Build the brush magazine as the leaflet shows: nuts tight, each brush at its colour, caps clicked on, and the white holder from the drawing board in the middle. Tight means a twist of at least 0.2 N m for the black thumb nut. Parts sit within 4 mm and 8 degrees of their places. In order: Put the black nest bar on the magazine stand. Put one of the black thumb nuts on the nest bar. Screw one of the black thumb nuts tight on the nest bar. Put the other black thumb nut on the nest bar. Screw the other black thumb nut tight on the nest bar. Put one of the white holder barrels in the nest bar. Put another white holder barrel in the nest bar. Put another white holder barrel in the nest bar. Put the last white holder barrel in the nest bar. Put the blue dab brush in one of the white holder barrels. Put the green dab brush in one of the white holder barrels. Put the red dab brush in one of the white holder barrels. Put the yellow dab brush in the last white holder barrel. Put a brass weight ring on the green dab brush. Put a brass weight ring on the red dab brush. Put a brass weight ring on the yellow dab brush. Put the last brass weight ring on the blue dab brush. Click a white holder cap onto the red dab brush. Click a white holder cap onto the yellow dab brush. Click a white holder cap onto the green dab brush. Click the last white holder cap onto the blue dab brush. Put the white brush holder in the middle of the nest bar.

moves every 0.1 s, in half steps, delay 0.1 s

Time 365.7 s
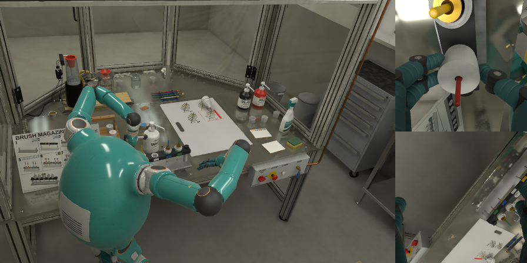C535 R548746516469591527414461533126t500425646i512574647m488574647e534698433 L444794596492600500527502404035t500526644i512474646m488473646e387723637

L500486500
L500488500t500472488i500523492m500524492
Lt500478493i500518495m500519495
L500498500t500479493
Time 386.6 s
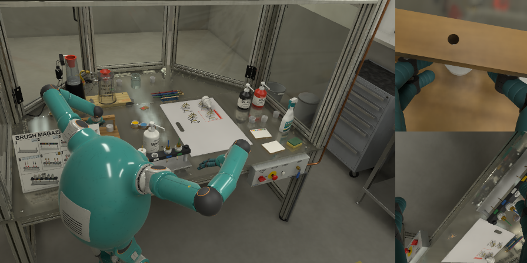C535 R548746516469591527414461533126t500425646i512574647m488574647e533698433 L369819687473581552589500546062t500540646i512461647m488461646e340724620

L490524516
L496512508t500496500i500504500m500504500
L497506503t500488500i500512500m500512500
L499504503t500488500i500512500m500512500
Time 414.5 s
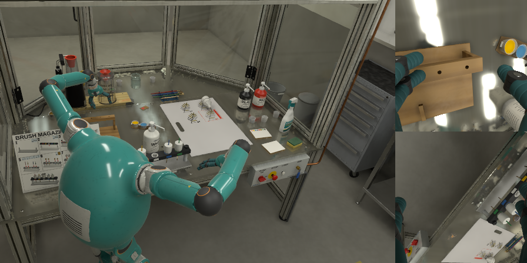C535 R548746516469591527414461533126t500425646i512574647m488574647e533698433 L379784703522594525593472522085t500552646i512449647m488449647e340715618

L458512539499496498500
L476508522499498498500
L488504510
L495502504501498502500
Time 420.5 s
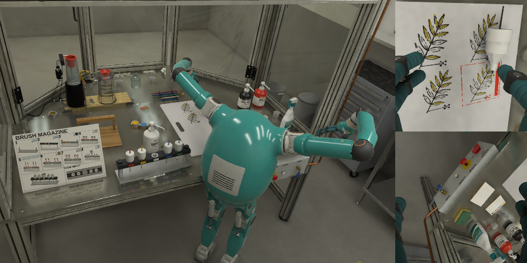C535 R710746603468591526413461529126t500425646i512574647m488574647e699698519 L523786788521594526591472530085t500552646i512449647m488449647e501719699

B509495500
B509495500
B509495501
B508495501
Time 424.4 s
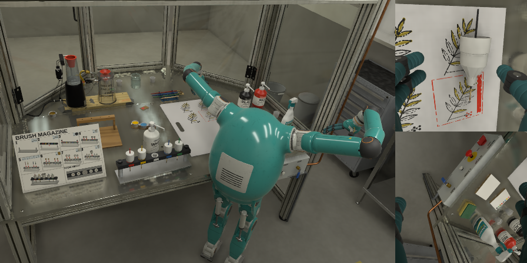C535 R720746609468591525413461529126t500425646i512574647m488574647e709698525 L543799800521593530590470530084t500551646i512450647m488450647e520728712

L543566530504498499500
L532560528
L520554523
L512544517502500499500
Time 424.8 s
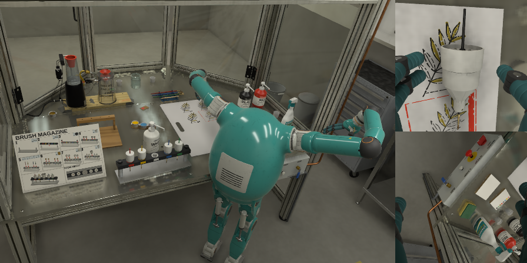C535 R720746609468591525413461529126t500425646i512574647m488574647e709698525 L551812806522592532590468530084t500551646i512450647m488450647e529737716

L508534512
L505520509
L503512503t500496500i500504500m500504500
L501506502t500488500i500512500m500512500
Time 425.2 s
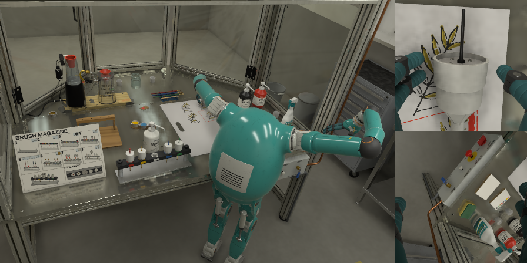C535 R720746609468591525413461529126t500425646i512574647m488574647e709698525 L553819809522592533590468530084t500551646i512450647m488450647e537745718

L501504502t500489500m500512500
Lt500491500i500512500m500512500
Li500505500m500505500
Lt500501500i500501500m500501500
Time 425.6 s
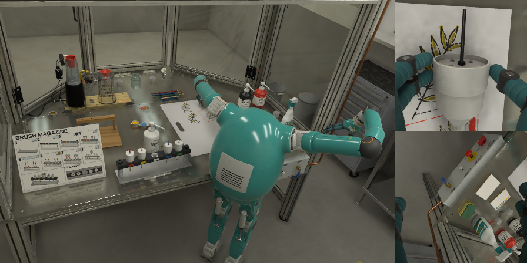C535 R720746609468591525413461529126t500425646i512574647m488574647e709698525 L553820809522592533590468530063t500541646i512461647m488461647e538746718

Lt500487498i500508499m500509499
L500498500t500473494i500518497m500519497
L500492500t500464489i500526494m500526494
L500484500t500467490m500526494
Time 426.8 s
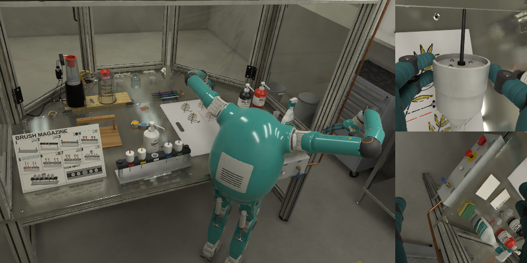C535 R720746609468591525413461529126t500425646i512574647m488574647e709698525 L556799811532577556589455511059t500538645i512462647m488462647e518730710

L511448507535508491500
L510448505535506491500
L510448505536506493500
L510450505536506495500
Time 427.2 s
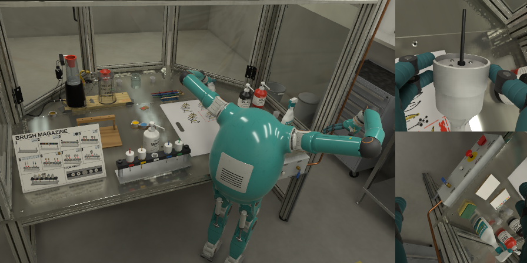C535 R720746609468591525413461529126t500425646i512574647m488574647e709698525 L558787813539557572586449494059t500538645i512462647m488462647e511727705

L513452506536506495500
L516450503536506495500
L518450492535504497500
L519448479532500502500
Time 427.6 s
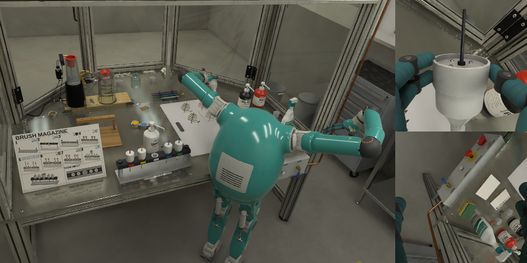C535 R720746609468591525413461529126t500425646i512574647m488574647e709698525 L562776813544535583584451476059t500538645i512462647m488462647e510722704

L521446462532496507500
L528444443533494511500
L531444431532492515500
L533444425531492517500
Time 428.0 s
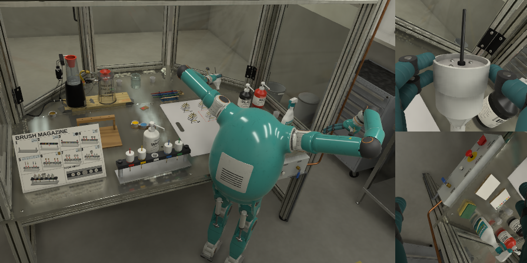C535 R720746609468591525413461529126t500425646i512574647m488574647e709698525 L567764802538517591588464469059t500538645i512462647m488462647e506714699

L535442424531492517500
L536440423533492517500
L536440423533490517500
L535440426531490517500
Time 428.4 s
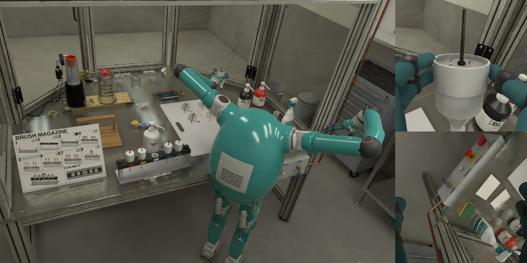C535 R720746609468591525413461529126t500425646i512574647m488574647e709698525 L575751785531499595594483470059t500538645i512462647m488462647e503712695

L533446433528490516500
L529454440525492513500
L522466457519494508500
L513476475513496506500
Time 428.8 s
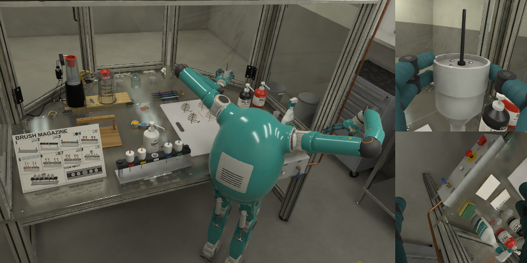C535 R720746609468591525413461529126t500425646i512574647m488574647e709698525 L580740772525485596597498475059t500538645i512462647m488462647e504711696

L506488487
hold
L500500500502500499500
hold
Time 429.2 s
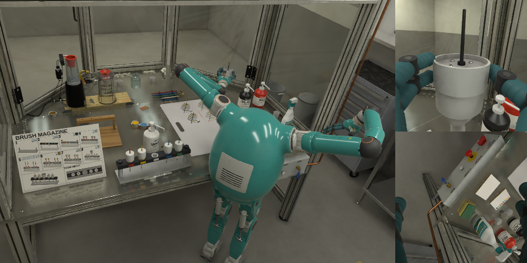C535 R720746609468591525413461529126t500425646i512574647m488574647e709698525 L581739770524483596597500475059t500538645i512462647m488462647e504711696

hold
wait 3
L503498501
hold
hold
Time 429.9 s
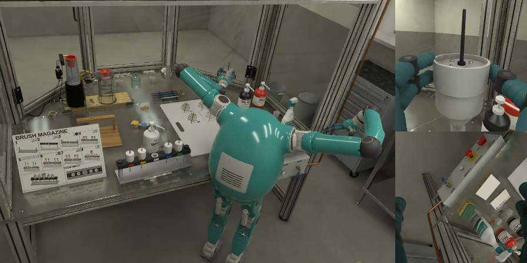C535 R720746609468591525413461529126t500425646i512574647m488574647e709698525 L582739771524483595597500475059t500538645i512462647m488462647e505712697

L500500500
hold
B499499501
B494497507
B486494515
B478490525
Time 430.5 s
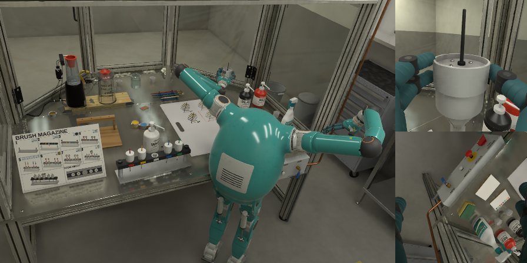C535 R720746609467591524412461527126t500425646i512574647m488574647e711698524 L578739768522483596597500477059t500538645i512462647m488462647e503712692

B470485533
B463482541
B457478548
B452475555
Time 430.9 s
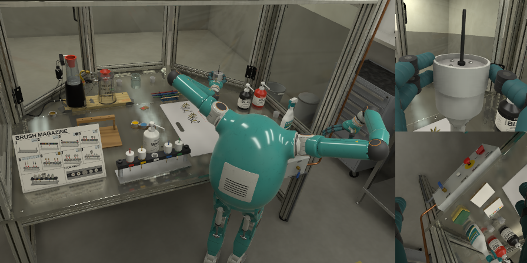C535 R718746605465591521410461518126t500425646i512574647m488574647e716698521 L560739749513483598599500487059t500538645i512462647m488462647e495712671

B447473560
B443471564
B441469567
B440468569
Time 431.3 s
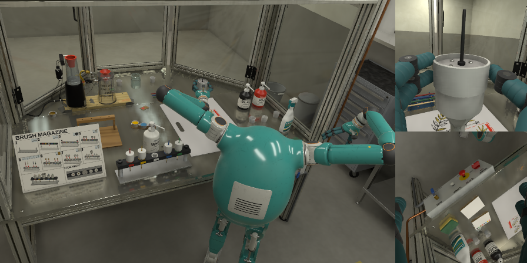C535 R715746599461591514408461501126t500425646i512574647m488574647e728698517 L533739711494483598600500506059t500538645i512462647m488462647e484712624

B439467570
B439467570
B441468568
B444470565
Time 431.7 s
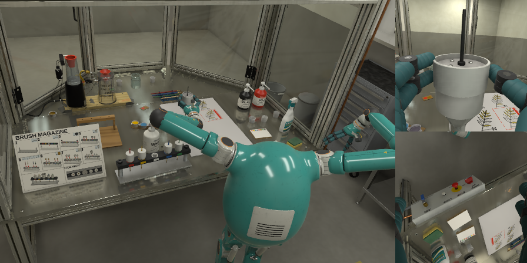C535 R713746590459591505410461479126t500425646i512574647m488574647e748698514 L511739656471483594596500529059t500538645i512462647m488462647e484712554

B447473561
B451475556
B456478549
B463481542
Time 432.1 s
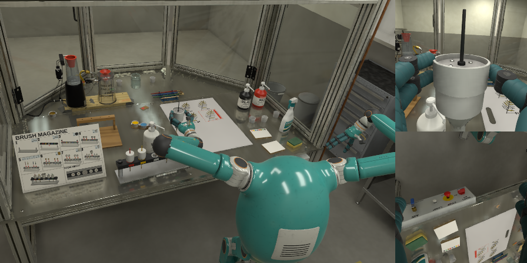C535 R714746584459591498415461464126t500425646i512574647m488574647e761698515 L503739615455483588589500545059t500538645i512462647m488462647e494712509

B470485535
B477489526
B484493517
B492497508
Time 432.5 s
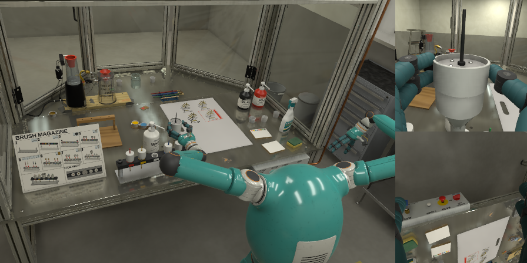C535 R714746582459591494419461457126t500425646i512574647m488574647e767698516 L502739594448483584585500553059t500538645i512462647m488462647e501712488

hold
hold
hold
hold
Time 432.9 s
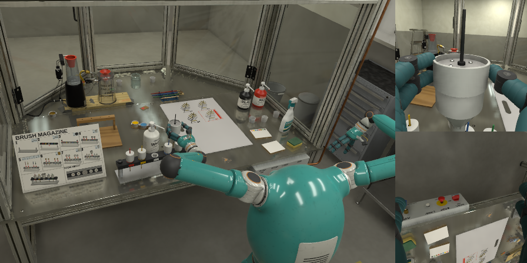C535 R714746582459591494419461457126t500425646i512574647m488574647e767698516 L501739594448483584585500553059t500538645i512462647m488462647e502712487

hold
hold
hold
L489506506
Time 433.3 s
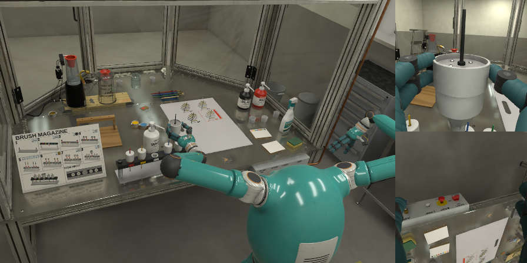C535 R714746582459591494419461457126t500425646i512574647m488574647e767698516 L501739593448483584585500553059t500538645i512462647m488462647e502712487

L479516513
L467530521
L458540526
L454542527
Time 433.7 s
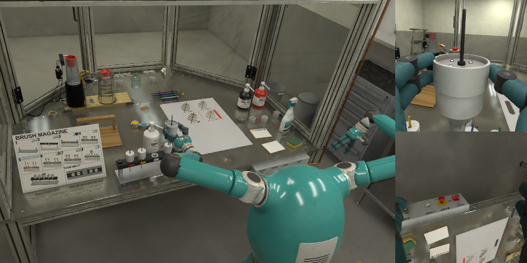C535 R714746582459591494419461457126t500425646i512574647m488574647e767698516 L494744597448483584585500553059t500538645i512462647m488462647e501713491

L455542529
L454544527
L454544527
L455544529499500498500
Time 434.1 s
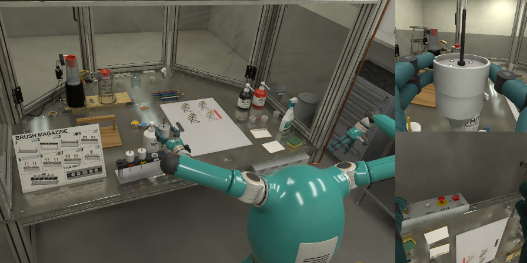C535 R714746582459591494419461457126t500425646i512574647m488574647e767698516 L484754604448482584585500553059t500538645i512462647m488462647e501717498

L457542529
L465542522
L473542515
L485542507e503520530
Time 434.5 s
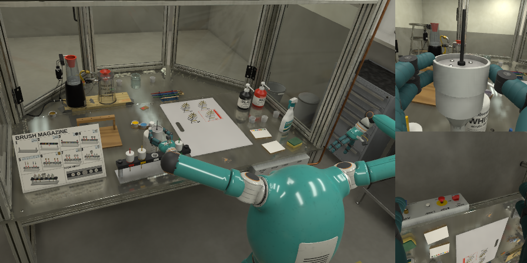C535 R714746582459591494419461457126t500425646i512574647m488574647e767698516 L476763609448483584585500553059t500538645i512462647m488462647e501723505

L494542502
L501542502
L500542500
L500544500
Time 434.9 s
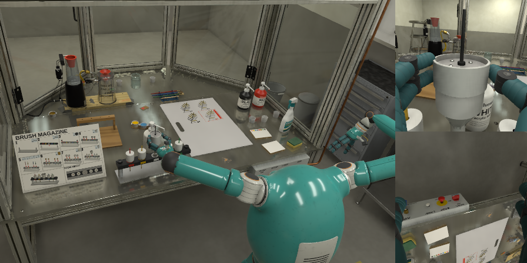C535 R714746582459591494419461457126t500425646i512574647m488574647e767698516 L476772609448483584585500553059t500538645i512462647m488462647e502726509

L500546500
L500546500
L500544500
L500536500
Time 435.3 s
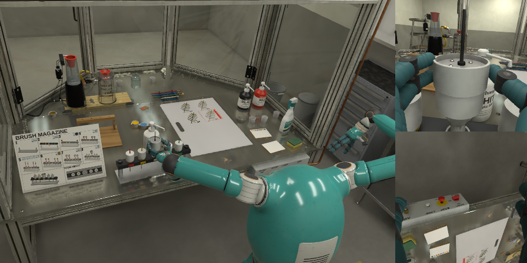C535 R714746582459591494419461457126t500425646i512574647m488574647e767698516 L476783609448483584585500553059t500538645i512463647m488462646e503734514

L500526500
L500518500500498500500
L500514500
L500506500
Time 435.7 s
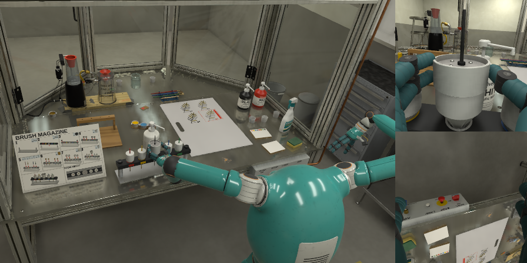C535 R714746582459591494419461457126t500425646i512574647m488574647e767698516 L476787609448483583585500553059t500538645i512463647m488462646e504737516

hold
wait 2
Lt500485498i500513498m500513498
L498500501t500499500i500500501m500500501
Lt500501500i500498500m500498500
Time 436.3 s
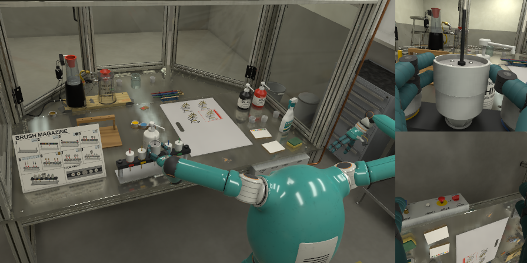C535 R714746582459591494419461457126t500425646i512574647m488574647e767698516 L476787609447483583585500553060t500540645i512462647m488462647e504737516

Lt500502500i500497500m500497500
L500498500t500503500i500497500m500497500
Lt500505500i500495500m500495500
Lm500496500
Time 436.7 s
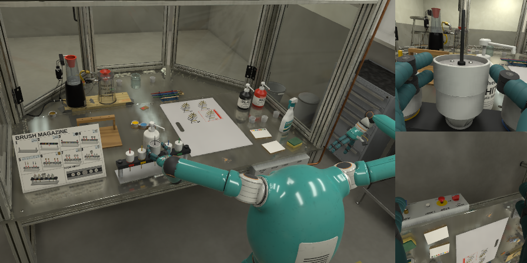C535 R714746582459591494419461457126t500425646i512574647m488574647e767698516 L476787609447483583585500553068t500543645i512458647m488458647e503737515

hold
L502500499t500501500
L507500489
L514498477
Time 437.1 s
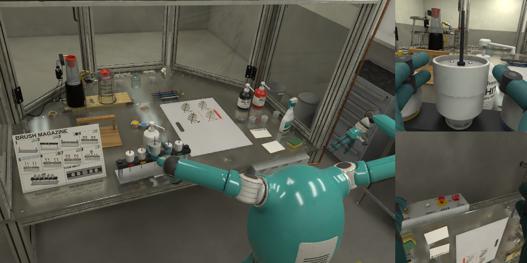C535 R714746582459591494419461457126t500425646i512574647m488574647e767698516 L476787609448483583585500553073t500546645i512456647m488456647e503737515

L523496461e494484481
L530496450
L534494447
L532490448t500504500i500496500m500496500
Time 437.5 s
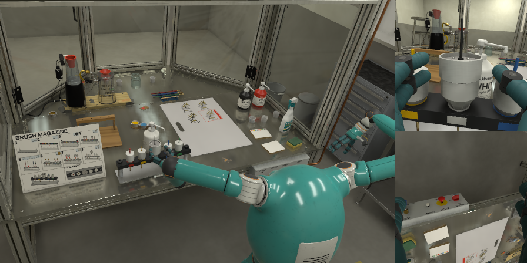C535 R714746582459591494419461457126t500425646i512574647m488574647e767698516 L481786600447483583585500553073t500546645i512456647m488456647e502734511

L526470458t500512500i500487500m500487500
L521452466t500517501i500479500m500479500
L515436476t500525500i500474499m500475500
L512432484t500520500i500482499m500485500
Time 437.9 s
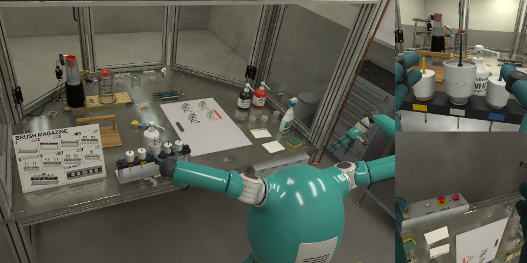C535 R714746582459591494419461457126t500425646i512574647m488574647e767698516 L487777590447483583584500554110t500563646i512436647m488436647e500727500

L507446489500502500500t500511499i500490499m500490499
L504466492t500504500
L501484497t500501500
hold
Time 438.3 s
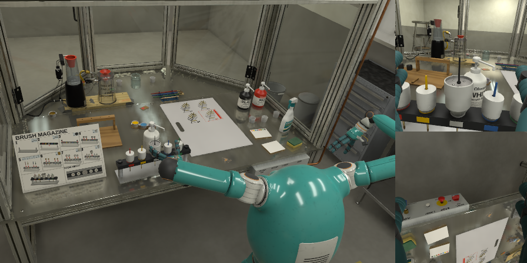C535 R714746582459591494419461457126t500425646i512574647m488574647e767698516 L488768589448484584585500553126t500575646i512426646m488427646e500722494

L500500500
hold
hold
L500500500
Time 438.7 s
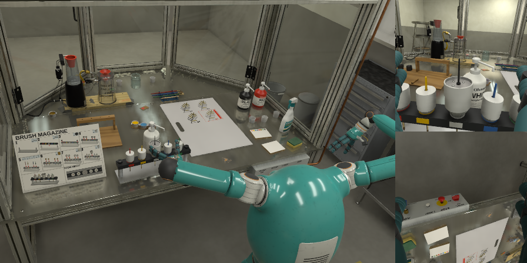C535 R714746582459591494419461457126t500425646i512574647m488574647e767698516 L488768589448483584585500553126t500575646i512426646m488426646e500722494

hold
hold
hold
hold
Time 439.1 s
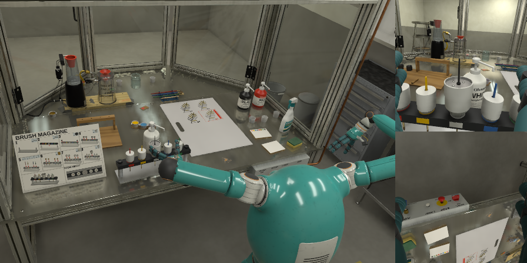C535 R714746582459591494419461457126t500425646i512574647m488574647e767698516 L488768589448483584585500553126t500575646i512426646m488426646e500722494

done
